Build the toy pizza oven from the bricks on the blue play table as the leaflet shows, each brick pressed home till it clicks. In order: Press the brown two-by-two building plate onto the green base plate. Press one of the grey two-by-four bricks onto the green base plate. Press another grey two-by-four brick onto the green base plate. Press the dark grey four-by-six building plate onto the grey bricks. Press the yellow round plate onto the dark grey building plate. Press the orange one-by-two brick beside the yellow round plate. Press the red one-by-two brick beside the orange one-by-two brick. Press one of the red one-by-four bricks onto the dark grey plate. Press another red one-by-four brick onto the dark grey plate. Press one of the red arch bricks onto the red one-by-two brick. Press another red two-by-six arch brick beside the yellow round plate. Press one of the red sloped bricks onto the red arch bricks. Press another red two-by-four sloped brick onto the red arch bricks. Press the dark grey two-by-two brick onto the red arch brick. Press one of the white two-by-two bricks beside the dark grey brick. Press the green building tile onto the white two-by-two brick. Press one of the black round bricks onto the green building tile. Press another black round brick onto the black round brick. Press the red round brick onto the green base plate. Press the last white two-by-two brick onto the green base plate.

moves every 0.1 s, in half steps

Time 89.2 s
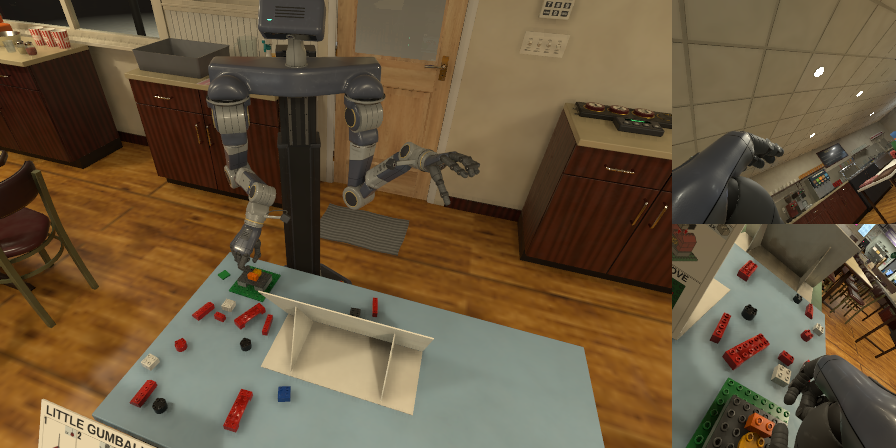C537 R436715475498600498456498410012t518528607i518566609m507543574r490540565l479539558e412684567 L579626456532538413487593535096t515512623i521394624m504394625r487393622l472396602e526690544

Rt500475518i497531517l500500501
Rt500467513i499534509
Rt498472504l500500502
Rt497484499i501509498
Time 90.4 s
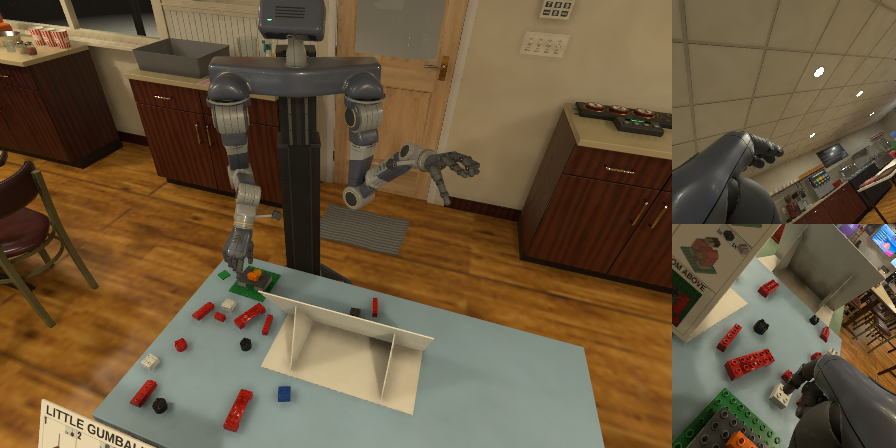C537 R432713467499600499482499402042t515507624i515585625m507543574r490540566l479539560e415685566 L579626456532537413487593535096t515512623i521394624m504394625r487393622l472396602e526690544

R475510459500446500500t500513500i500488500
R473510459500444500500i500495500
R473512459500444500500t500502500i500496500
R475514459500444498500t500502500
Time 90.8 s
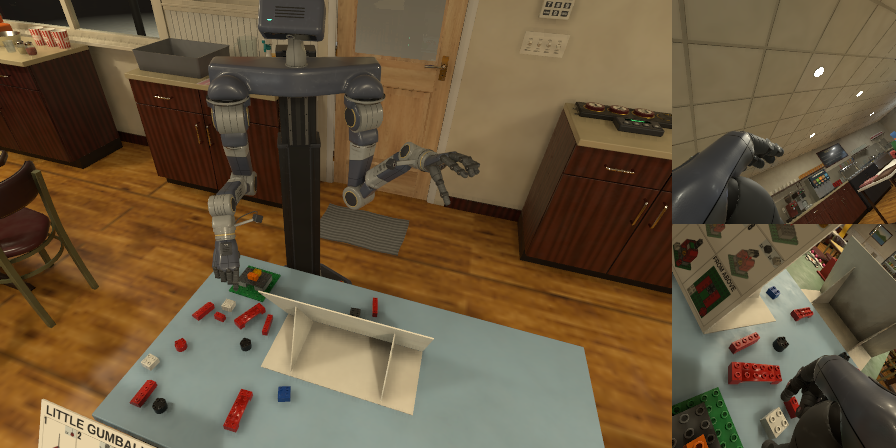C537 R427715459499600499519499402028t515517624i515577625m507543574r490540566l479539560e418688558 L579626456532538413487593535096t515512623i521394624m504394625r487393622l472396602e526690544

R475514459500444498500t500501500i500497500
R475512459500442500500t501511498i501488498m500500498r500500498l500500498
R477514458500442500500t500503500i500497500m499500500r499500500l500499500
R477516458500444500500t500499500i500503500m500500501r500500501
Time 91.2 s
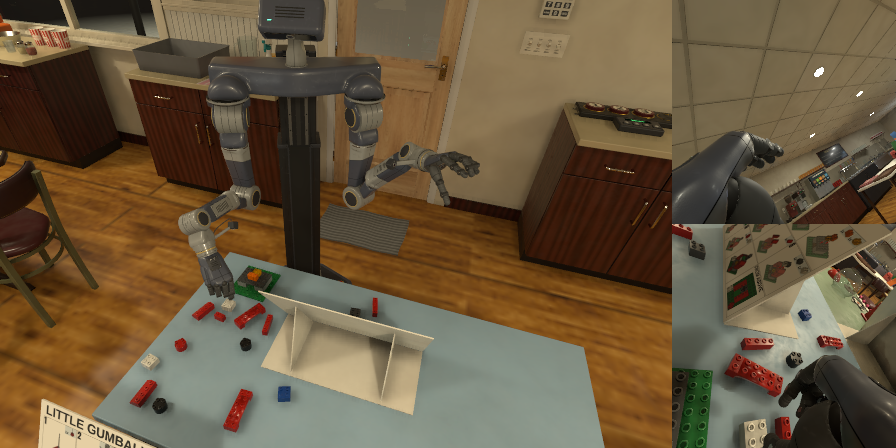C537 R421719448501600500563499422019t516522624i516569625m506543573r490540565l479539559e423690539 L579626456532538413487593535096t515512623i521394624m504394625r487393622l472396602e526690544

R475516461500446502500i499507501l500500501
R478516464500448502500
R482518470500454500500
R488520479500466500500
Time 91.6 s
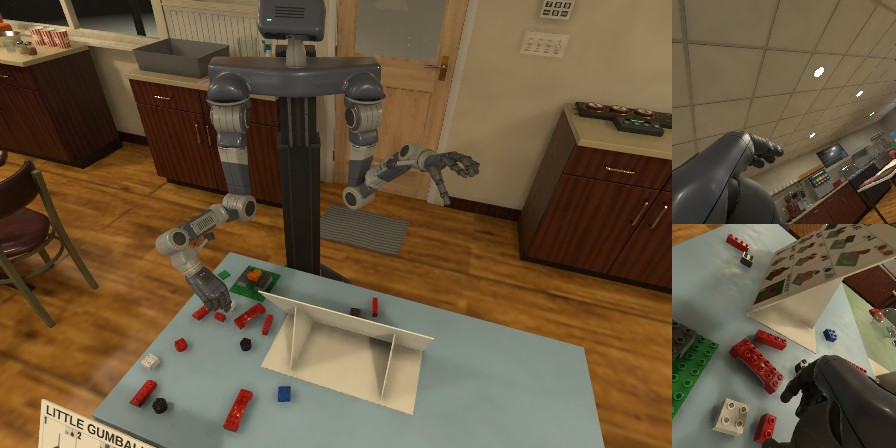C537 R416723440501600500586500450026t515518624i515575625m507543575r490540566l478539560e422688519 L579626456532538413487593535096t515512623i521394624m504394625r487393622l472396602e526690544

R493520489498478502500
R496512496498488502500
R498504502
hold
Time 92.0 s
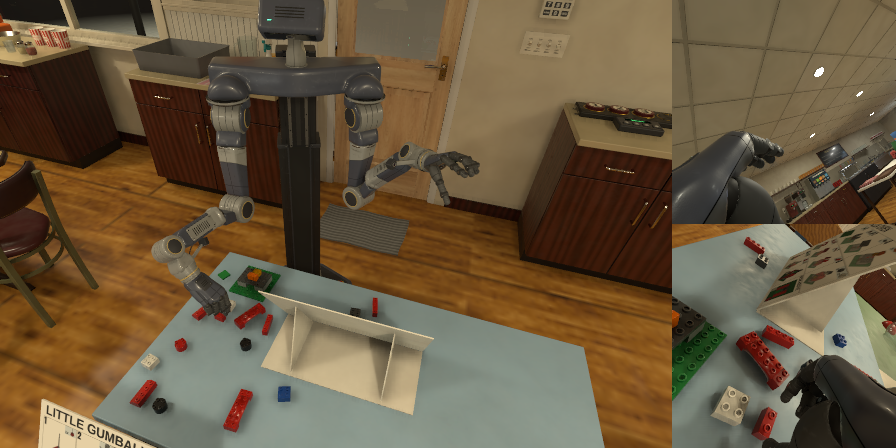C537 R416726439500600500590500457026t515518624i515575625m507543575r490540566l478539560e420686515 L579626456532537413487593535096t515512623i521394624m504394625r487393622l472396602e526690544

hold
R500514500
R500530500500502500500
R500534502
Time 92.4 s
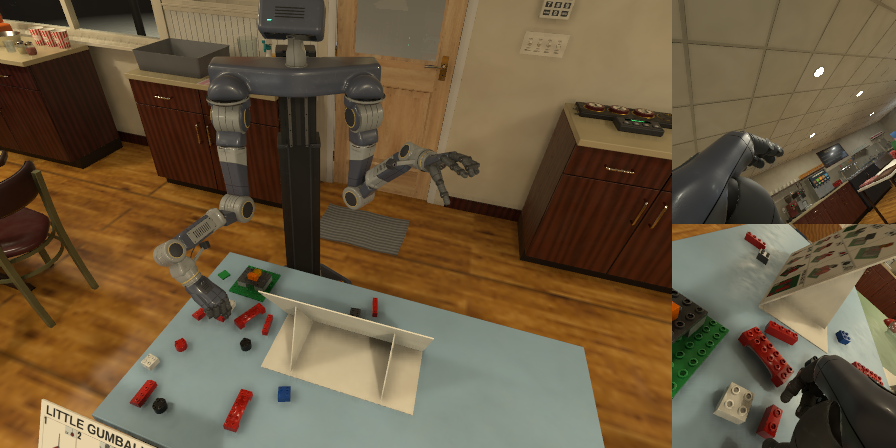C537 R416729439500600500590500456026t515518624i515575625m507543575r490540566l478539560e421687516 L579626456532537413487593535096t515512623i521394624m504394625r487393622l472396602e526690544

R500530502
R500518502
hold
hold
Rt500505500i500496500
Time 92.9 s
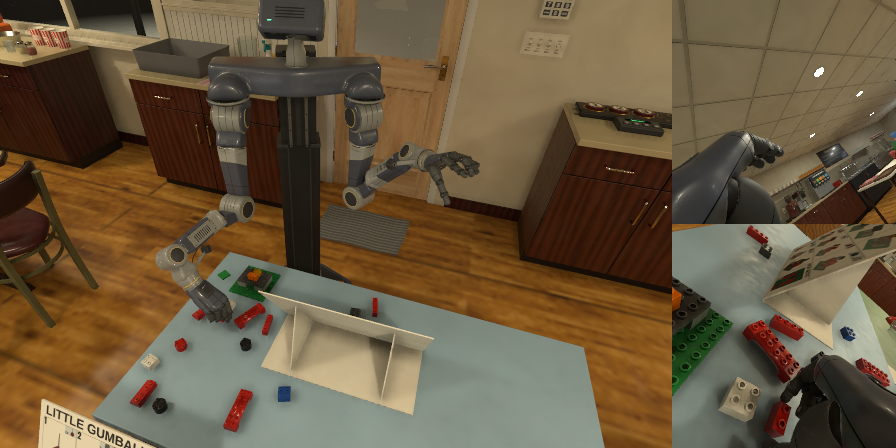C537 R416734439500600500590500456026t515518624i515575625m507543575r490540566l478539560e421687517 L579626456532537413487593535096t515512623i521394624m504394625r487393622l472396602e526690544

Rt500506500i500490500
hold
Rt500504500i500495500
Rt500501500i500499500
Rt500505499i500496499m500500499r500500499l501500499
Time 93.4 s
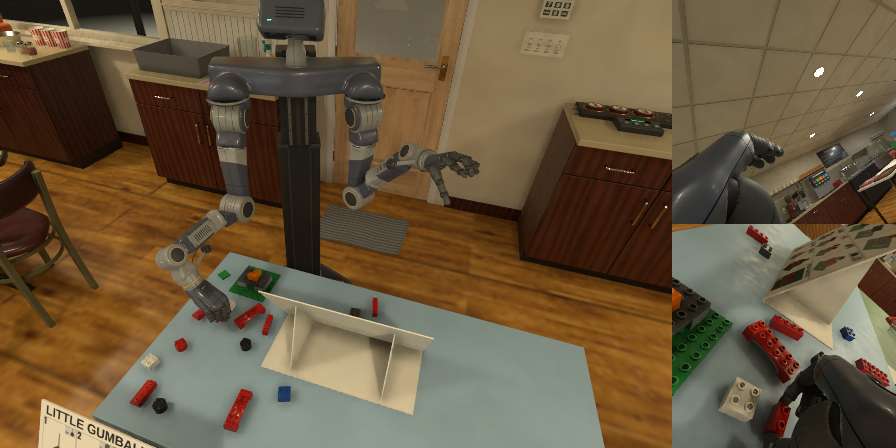C537 R416734439500600500590500456017t515523625i515568626m507543575r490540566l478539560e421687517 L579626456532537413487593535096t515512623i521394624m504394625r487393622l472396602e526690544

Rt500509498i501491498m500500497r500500497l501500497
Rt501511498i502489497
Rm500500497r500500497
Rt501511498i502488497m500500497r500500497l501500497
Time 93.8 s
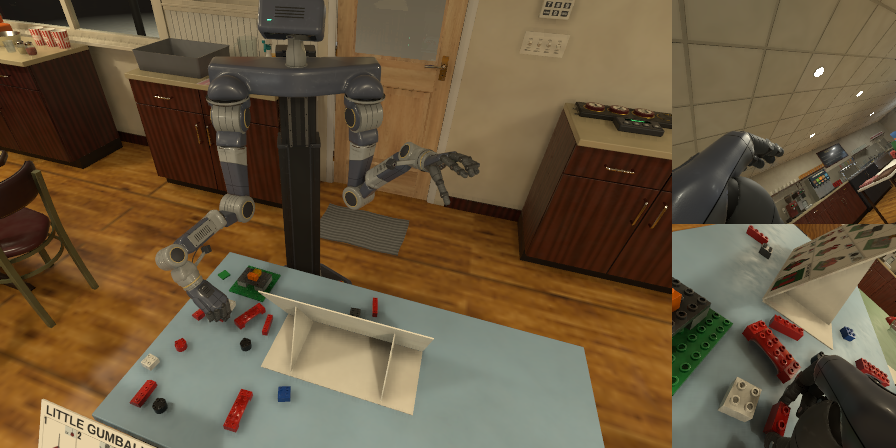C537 R416734439500600500590500456016t515524624i516566625m507543572r491540564l479539557e421687517 L579626456532537413487593535096t515512623i521394624m504394625r487393622l472396602e526690544

Ri501489497m500500497
Rm500500497r500500497
Rm500500497r499500497l500500498
R500496502
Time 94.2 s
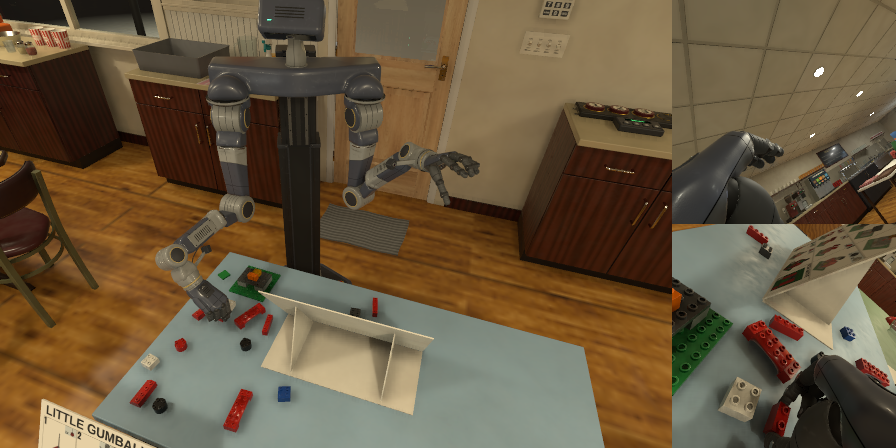C537 R416734439500600500590500456015t515524624i515566625m507544568r491540560l480539555e421687517 L579626456532537413487593535096t515512623i521394624m504394625r487393622l472396602e526690544

R500478502t501512497m500500497r500501497l500500498
R498462496
R489466475m500500497l500501499
R481480456
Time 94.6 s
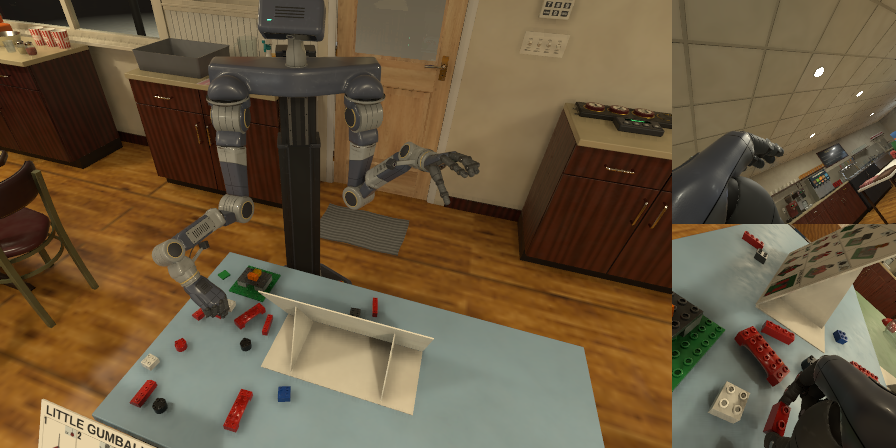C537 R415728438500600500590500456015t515525624i515566625m507544565r491541557l479539552e420686513 L579626456532537413487593535096t515512623i521394624m504394625r487393622l472396602e526690544

R478502446m500501498r499501499l500501499
R480522448
R486530467
R495526489m500501500r500502499l500501499
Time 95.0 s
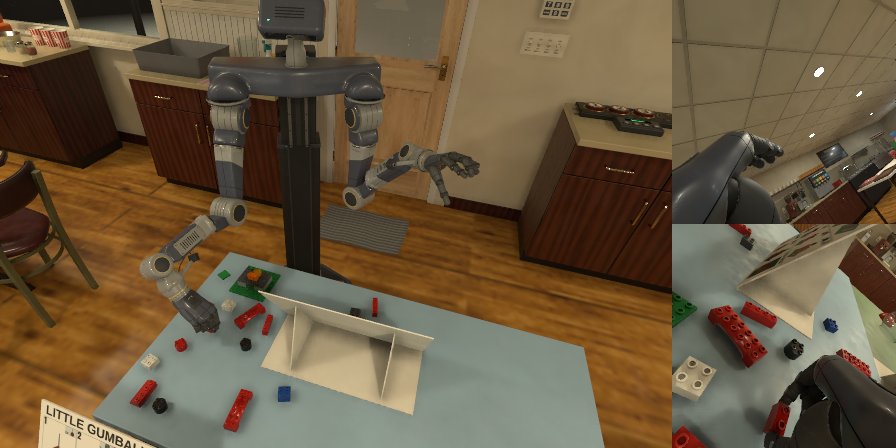C537 R411731426500600500590500456016t515525624i515566625m507545563r490541556l479541551e417681503 L579626456532538413487593535096t515512623i521394624m504394625r487393622l472396602e526690544

R500516500
hold
hold
hold
Rt501509498i501492498
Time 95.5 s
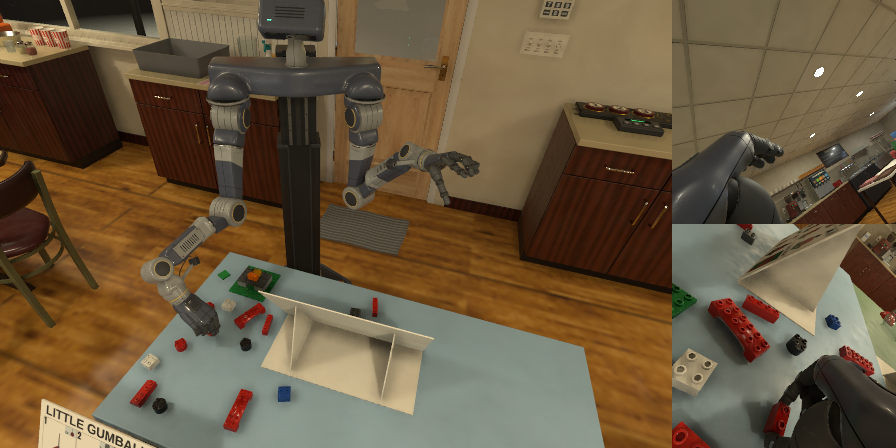C537 R410733426500600500590500456016t515525624i515566625m507545563r490543556l478542551e417681503 L579626456532537413487593535096t515512623i521394624m504394625r487393622l472396602e526690544

Rt500503500i500497500
Rt500499500i500501500
R500496502t500498500i500502500
Rt500497500i500503500
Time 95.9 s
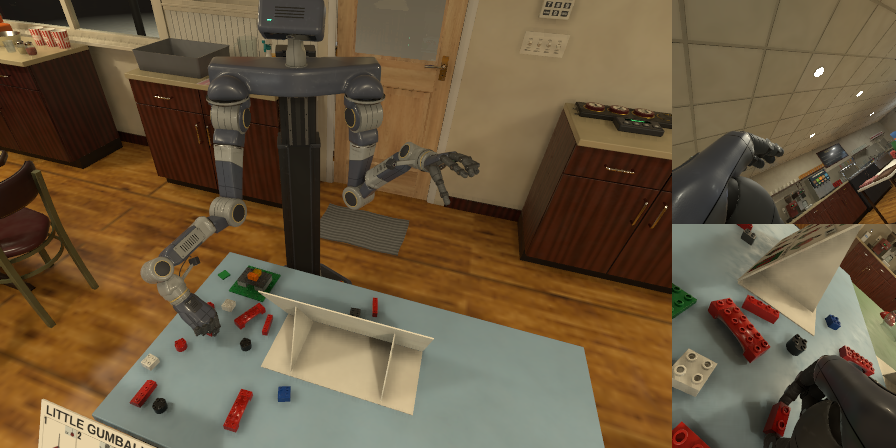C537 R411733426500600500590500456019t515523624i515568625m507545563r490543556l478542551e417681503 L579626456532537413487593535096t515512623i521394624m504394625r487393622l472396602e526690544

R500492502t500496500i500504500
R498476502t500496500i500505500m500499505r500498504l500499503
R500458502i500504500m500498507
R500442502t500499500m500498507r500498507l501498506
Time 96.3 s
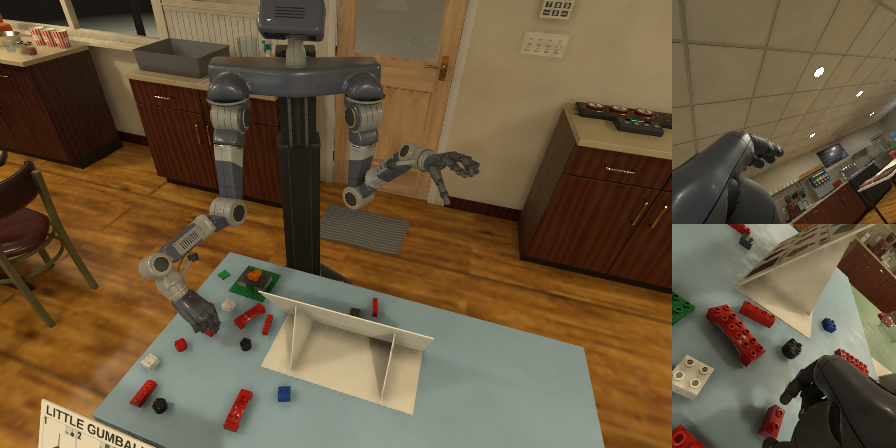C537 R410728426500600500590500456025t515519624i515573625m507544567r490541559l478541553e417681503 L579626456532537413487593535096t515512623i521394624m504394625r487393622l472396602e526690544

R500434502m499500506l500499503
R500442502i500501500m499500505r500500504
R500456500r500500502l500500502
R500474500m500500502r500500502
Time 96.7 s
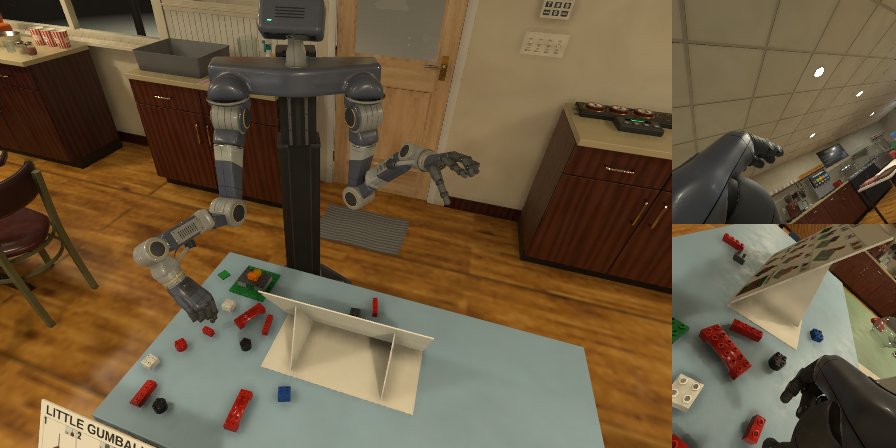C537 R411716426500600500590500456025t515519624i515575625m506543574r490541564l478540556e417680501 L579626456532537413487593535096t515512623i521394624m504394625r487393622l472396602e526690544

Rr500500502
Rl501500502
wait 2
Rt500497501i500504501
Rt500487501i500514501
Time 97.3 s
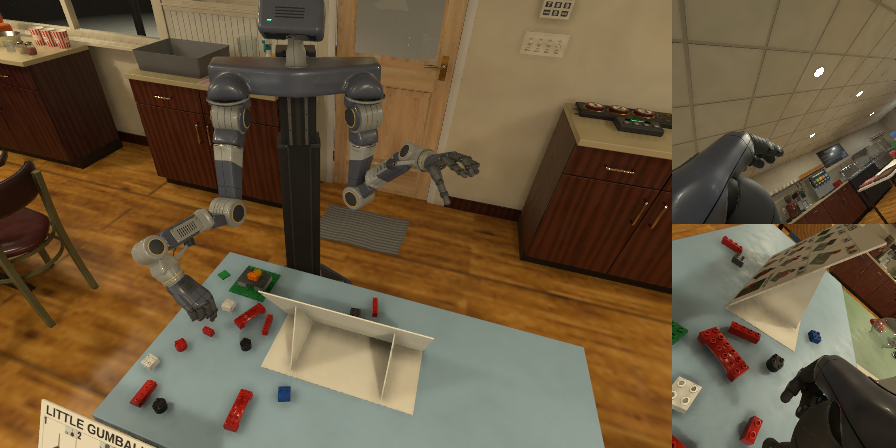C537 R411715426500600500590500456027t515518625i515576626m506543574r490541566l479539559e417680501 L579626456532537413487593535096t515512623i521394624m504394625r487393622l472396602e526690544

Rt500477500i500521500
Rt500474498i500524498
Rt500481497i500517497
Rt500490498
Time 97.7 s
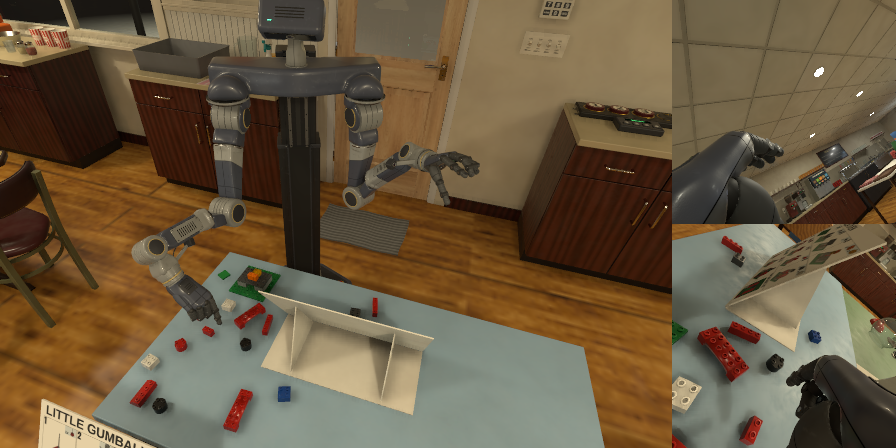C537 R411715426500600500590500456067t515492624i515603625m506543574r490541566l479539559e417680501 L579626456532537413487593535096t515512623i521394624m504394625r487393622l472396602e526690544

hold
hold
hold
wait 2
R498492502t500509501i500495500
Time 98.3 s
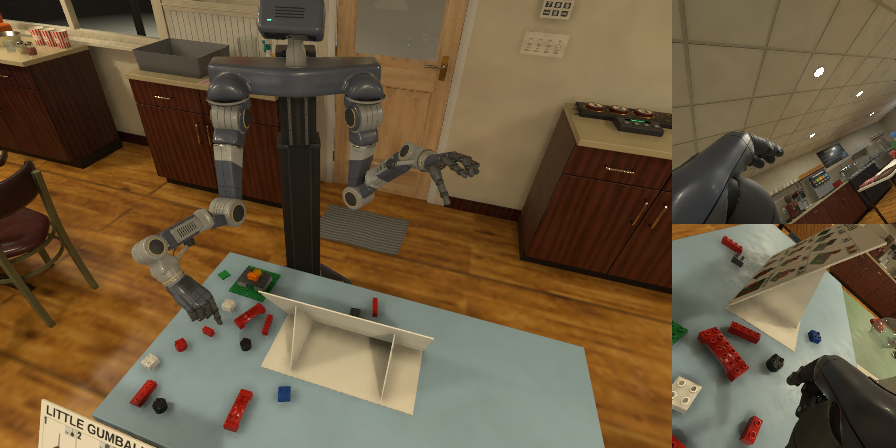C537 R411715426500600500590500456070t515488623i515602625m506543574r490541566l479539559e417680501 L579626456532537413487593535096t515512623i521394624m504394625r487393622l472396602e526690544

R498488502t500516501i500488501
R500488502t500515499i500490500
R500494502t500512494
R500508502t501512487i500493490
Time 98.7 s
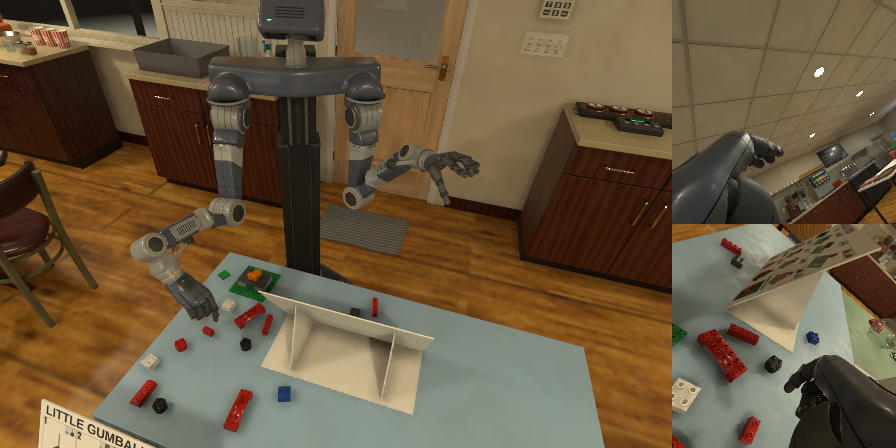C537 R410714426500600500590500456045t515507621i515590625m506543574r490541566l479539559e417680501 L579626456532537413487593535096t515512623i521394624m504394625r487393622l472396602e526690544

R500520502t501510485i501489484
R498526502t501509488i501490483
R498528500i500496492
R500530502i500497497
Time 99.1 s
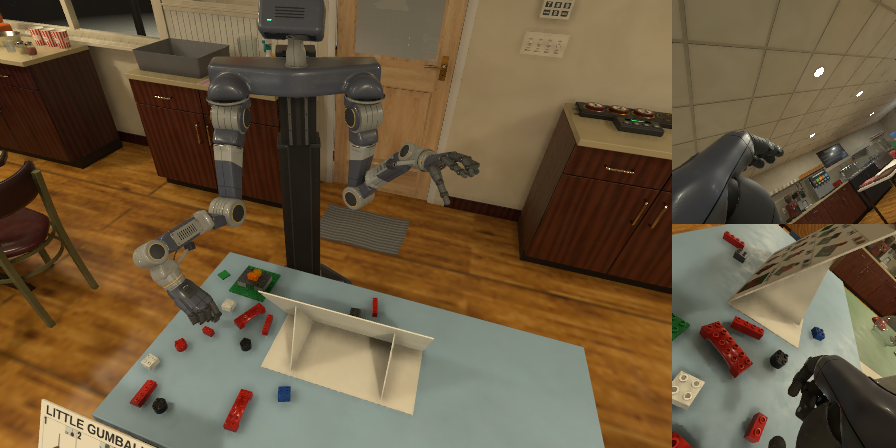C537 R410720426500600500590500456028t516518607i516578609m506543574r490541566l479539559e416680502 L579626456532537413487593535096t515512623i521394624m504394625r487393622l472396602e526690544

R500530502500498500500t500503499i500500501
R498528502t500505499i500497500m500500497r500500498l500500498
R498524500t499500500i500501500m500501500r500499500l500500501
R500520502t500501500i500499499m500500499l500499500
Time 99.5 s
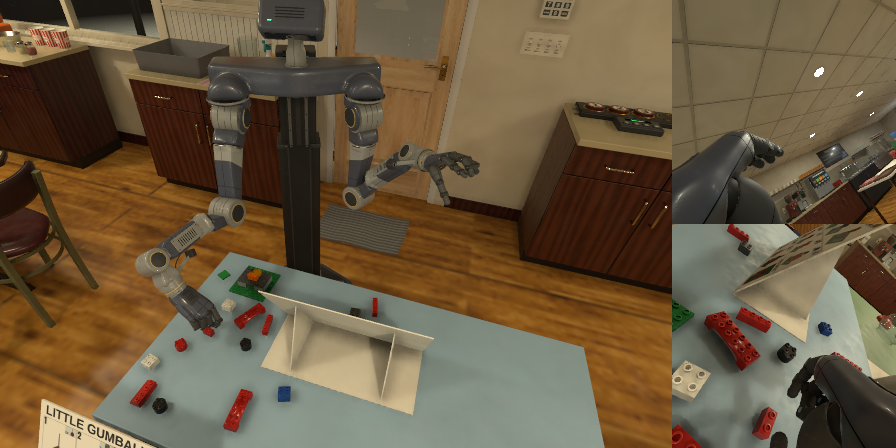C537 R410726426500600500590500457025t516521606i516576609m506544573r490540565l479539559e416681502 L579626456532537413487593535096t515512623i521394624m504394625r487393622l472396602e526690544

R500518502t500502499i500497498m500500498r500500498l500500498
R500516502t501505499i501495498m500500497r500500497l501500497
R500514502t500497500i500500499m500500502r500500501l500500501
R500510502i500502500r500500502l500500502
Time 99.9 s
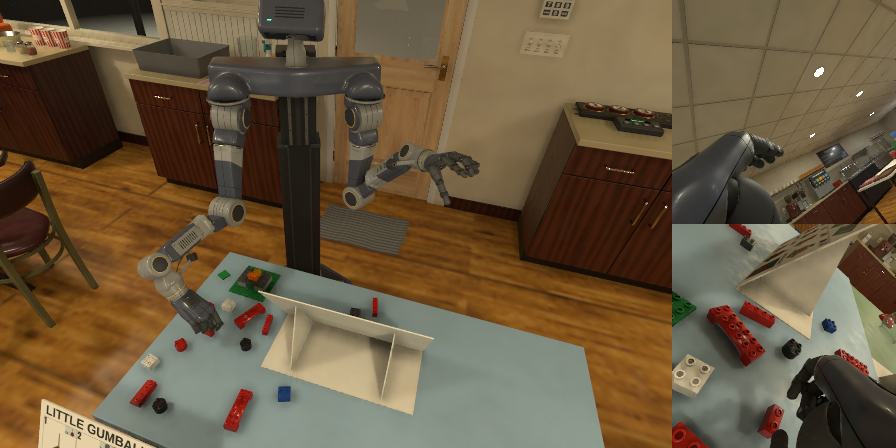C537 R410730426500600500590500457022t516521606i516574607m506544573r490540564l479539558e416681503 L579626456532537413487593535096t515512623i521394624m504394625r487393622l472396602e526690544

R500508502m500500503
Rr500500501l500500501
hold
hold
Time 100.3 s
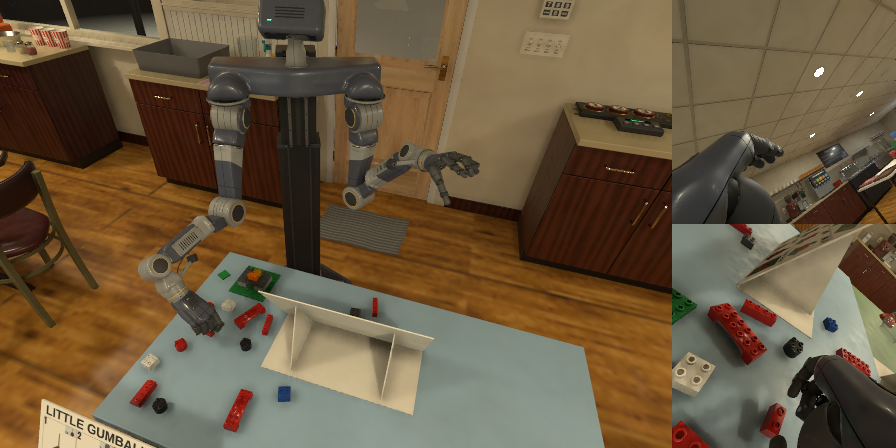C537 R410731426500600500590500457027t516518606i516576607m506544574r490540566l479539559e416681503 L579626456532537413487593535096t515512623i521394624m504394625r487393622l472396602e526690544

R500508500500502500500
R502520498
R502522500500502500500
R500518502
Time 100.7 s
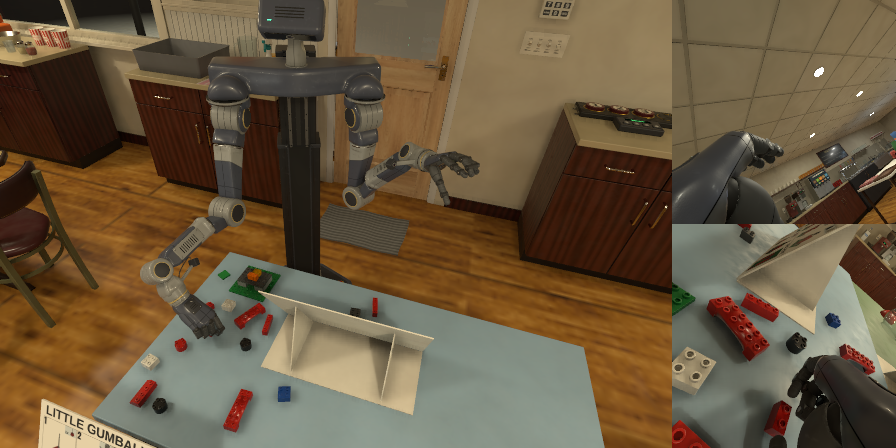C537 R410735426500600500590500455027t516518606i516576607m506544574r490540566l479539560e416681503 L579626456532538413487593535096t515512623i521394624m504394625r487393622l472396602e526690544

R500512502
hold
hold
Rt500503500i500496500
Rt501511500i501490500
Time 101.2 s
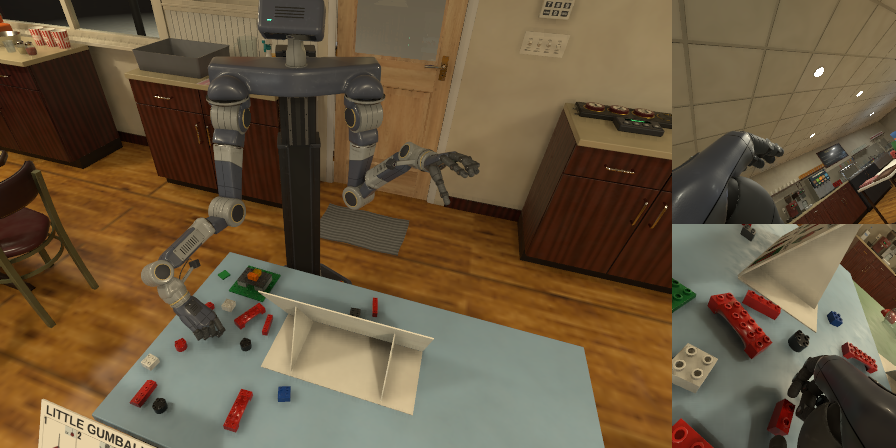C537 R410736426500600500590500455026t516518606i516575607m506544574r490540566l479539560e416681503 L579626456532537413487593535096t515512623i521394624m504394625r487393622l472396602e526690544

Rt500502500i500498500m500500499
Rt501500500i500498500m501500500
Rt500496500i500499500
Rt500502499i501493498m500500498r500501498l500500498
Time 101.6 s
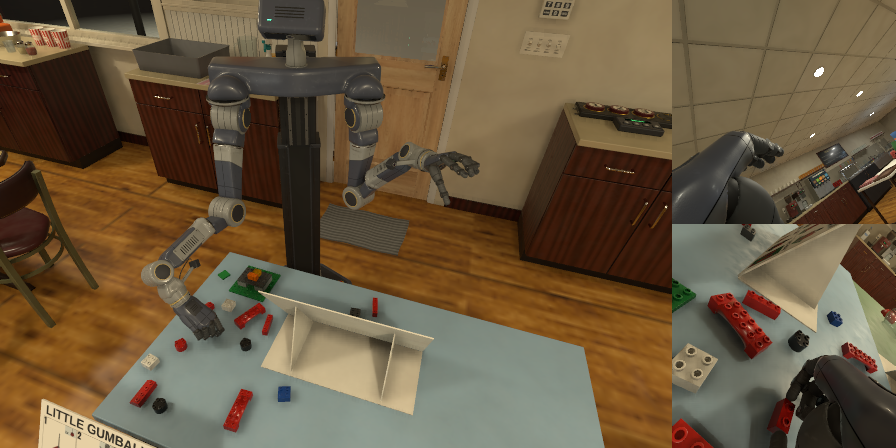C537 R410736426500600500590500455020t517522606i517570607m507544574r490540566l479539560e416681503 L579626456532537413487593535096t515512623i521394624m504394625r487393622l472396602e526690544

Rt500508498i502489497m500500497r500500497l501500497
Rt500504500i500497501m499500501r500500501l501500500
Rt500502500i500499501m500500502r500500501
Rt501506499i501495498m500500499r500501499l500501500
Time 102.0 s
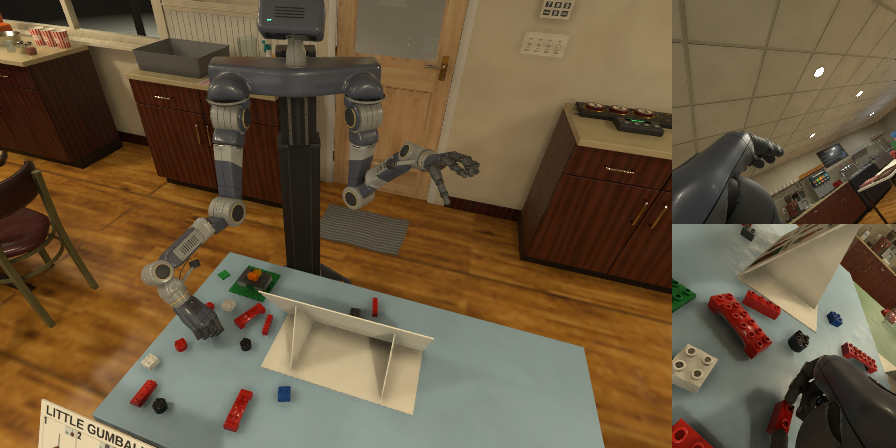C537 R410736426500600500590500455017t516523606i517566608m506544574r490540565l479539559e416681503 L579626456532537413487593535096t515512623i521394624m504394625r487393622l472396602e526690544

Rt501510497i502491495m500500497r500500497l500500497
Ri502490495
Rt501511496i502488495m500500497r500500497l501500498
Rm500500497r500500497l501501498
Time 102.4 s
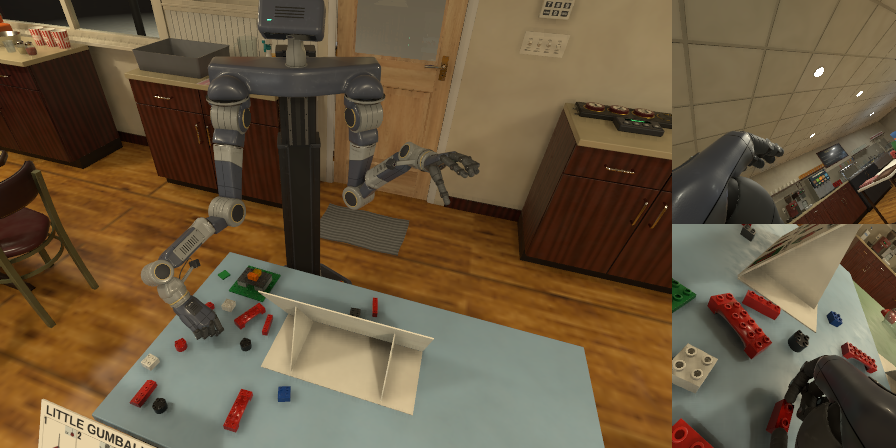C537 R410736426500600500589500455016t517525607i518567608m506544570r491540562l479539556e416681503 L579626456532537413487593535096t515512623i521394624m504394625r487393622l472396602e526690544

Rm500500497l501501498
Rm500500497r499500497l500500498
Rm500500497l500500498
R500496502
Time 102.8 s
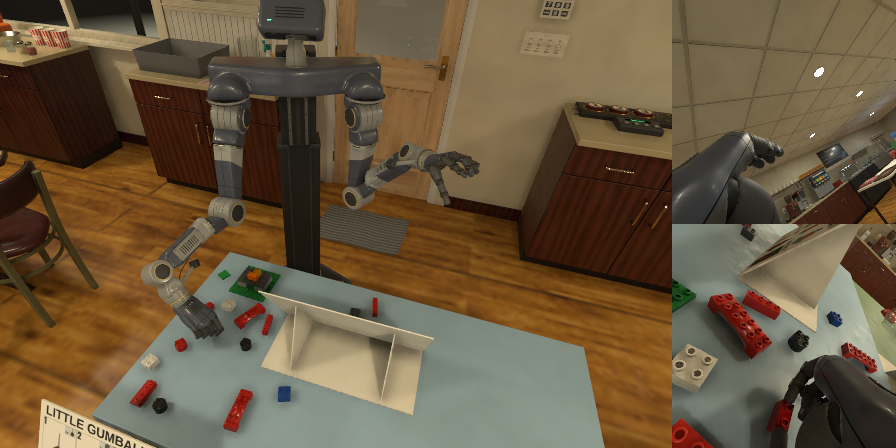C537 R410736426500600500590500455015t517525607i518567608m506544566r490540559l479540553e416681503 L579626456532537413487593535096t515512623i521394624m504394625r487393622l472396602e526690544

R503480506m500500497r500501498l500501498
R506462515
R518456536500498500500
R531456559500496500500m500501499r500501499l500501499
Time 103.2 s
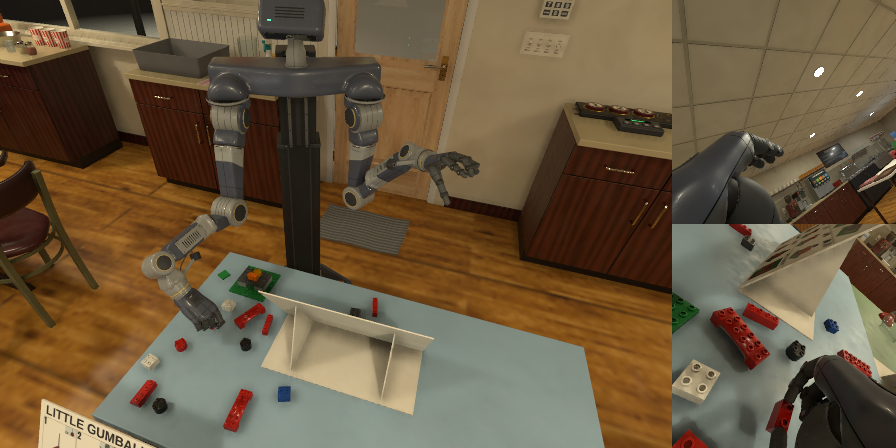C537 R411730428500600500590500455015t517525607i518567608m506544564r490541557l479541552e418683507 L579626456532538413487593535096t515512623i521394624m504394625r487393622l472396602e526690544

R539464574500496500500
R544470581500496498500
R546474583500496498500r500502499
R546476583502496500500
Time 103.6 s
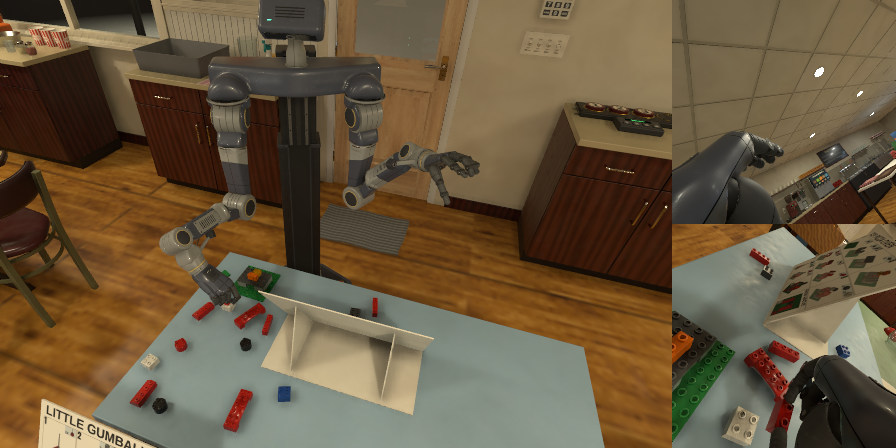C537 R422722446500600499591500459016t517525607i518567608m506545563r490542556l478542551e422689523 L579626456532537413487593535096t515512623i521394624m504394625r487393622l472396602e526690544

R544478583502496500500
R544478583502496500500
R541482578500496500500
R534492566
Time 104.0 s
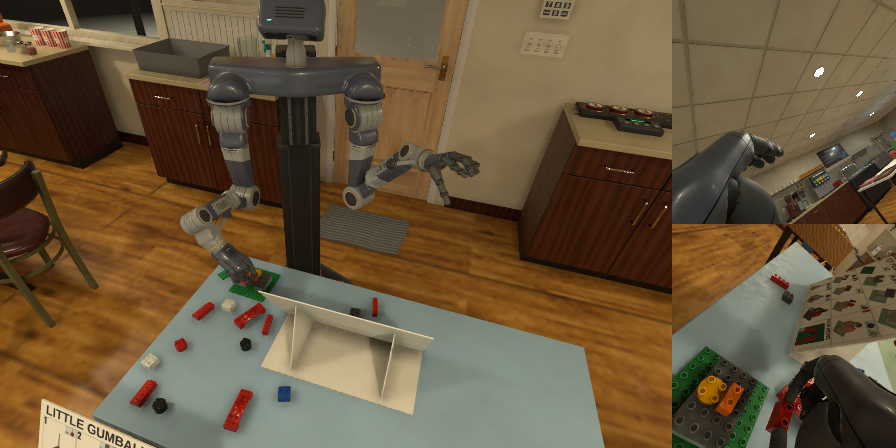C537 R431717464499600499592501461016t517525607i518567608m506545563r490543556l478542551e422690541 L579626456532537413487593535096t515512623i521394624m504394625r487393622l472396602e526690544

R523508542502498498500
R511520521
R503518508
hold
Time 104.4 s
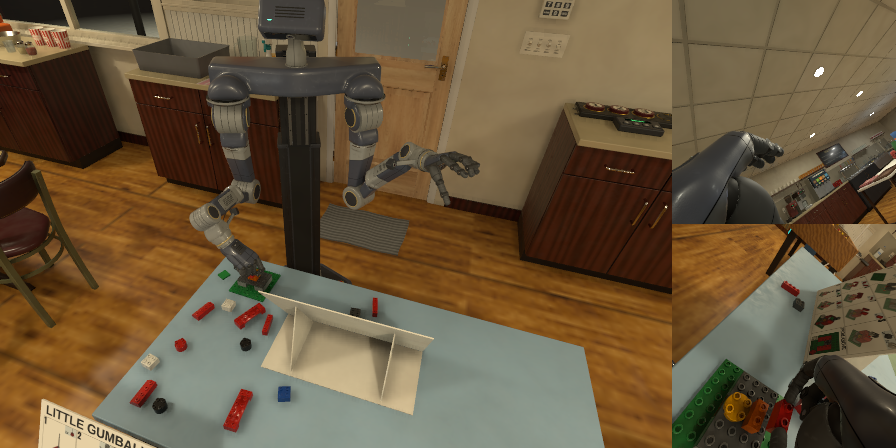C537 R435720470500600500592500462016t517525607i518567608m506545563r490543556l478542551e422690548 L579626456532538413487593535096t515512623i521394624m504394625r487393622l472396602e526690544

hold
hold
R498500500500498502500
R498502500502496502500
R498510500502496502500
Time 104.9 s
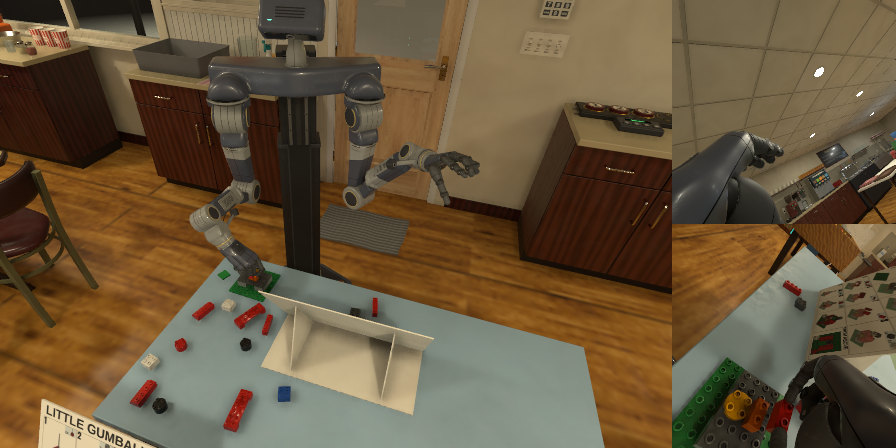C537 R434720470499600501593501463016t517525607i518567608m506545563r490543556l478542551e422690547 L579626456532537413487593535096t515512623i521394624m504394625r487393622l472396602e526690544

R498518502
R500520504
R500518504
R500514504
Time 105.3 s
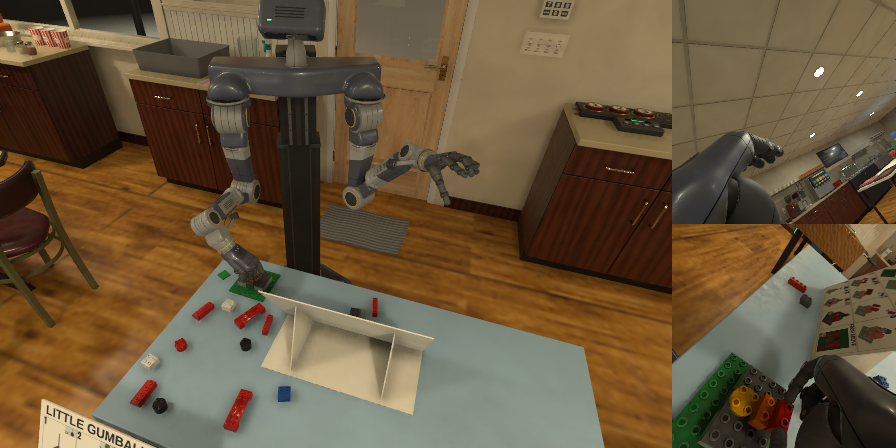C537 R434724470498600501593502464016t517525607i518567608m506545563r490543556l478542551e421690548 L579626456532537413487593535096t515512623i521394624m504394625r487393622l472396602e526690544

R500508504
R500506502
R500504502
R500502502
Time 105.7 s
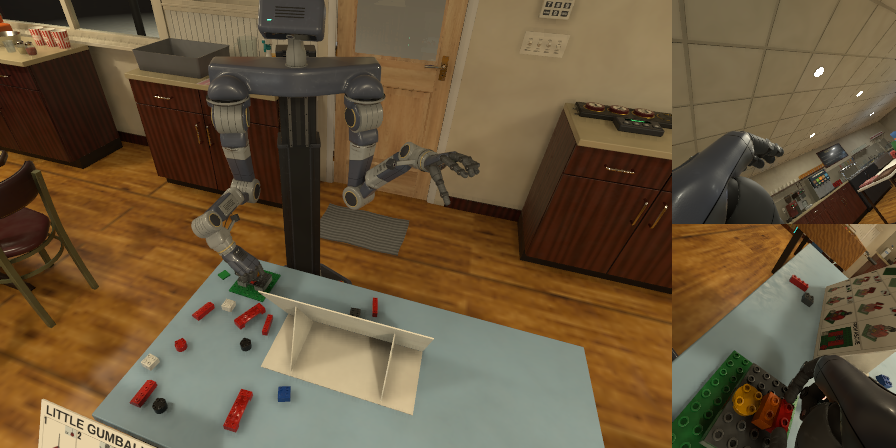C537 R435726470499600501593502464016t517525607i518567608m506545563r490543556l478542551e421690549 L579626456532537413487593535096t515512623i521394624m504394625r487393622l472396602e526690544

hold
hold
R498504502
R498508502
R500512502
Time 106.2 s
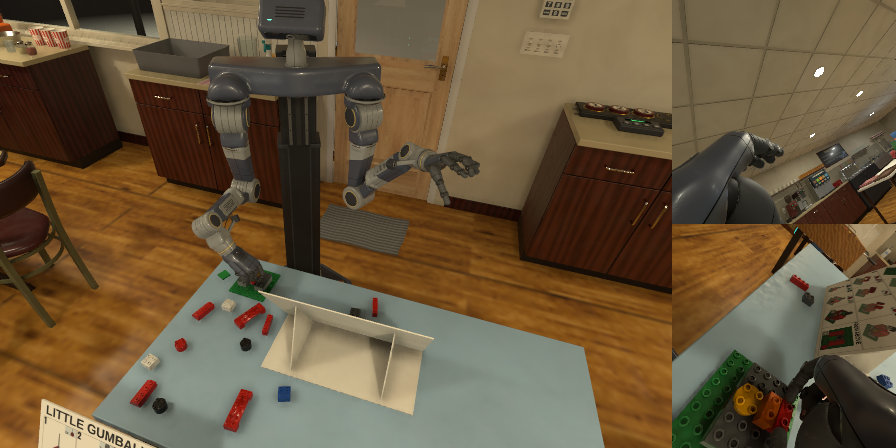C537 R435727470499600501593502464016t517525607i518567608m506545563r490543556l478542551e421690549 L579626456532537413487593535096t515512623i521394624m504394625r487393622l472396602e526690544

R500514502
R498514502
R498518502
R500518502
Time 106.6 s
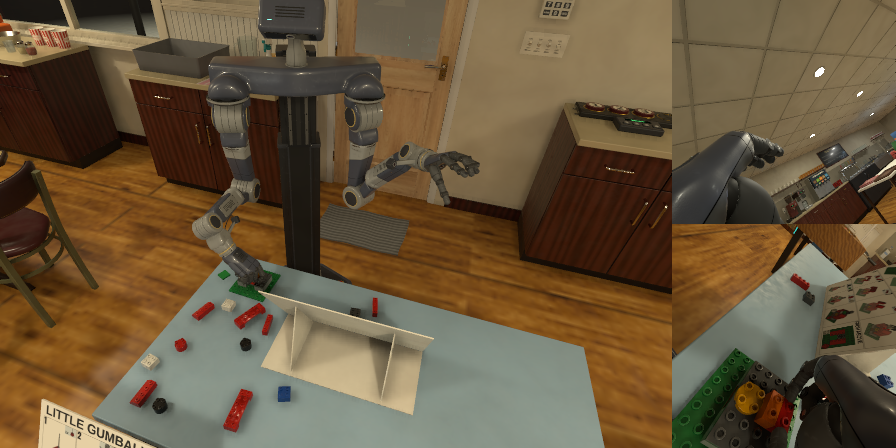C537 R435728470499600501593501464016t518525606i518567607m506545563r490543556l478542551e421689549 L579626456532537413487593535096t515512623i521394624m504394625r487393622l472396602e526690544

hold
hold
hold
R500500502t499508498i501490497
